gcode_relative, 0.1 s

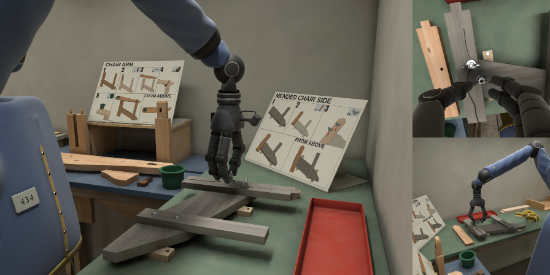R 605 138 901, -1 -1 -100, -41 -91 1, 34, tips 0 -29 176, 15 30 178, -15 26 177. Base. Camera 676 -729 1175, -14 97 -21, 99 14 -1

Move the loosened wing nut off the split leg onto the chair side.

G91 G1 X-10.8 Y-13.0 Z-0.7 A-0.4 B0.7 C0.0 S19.4
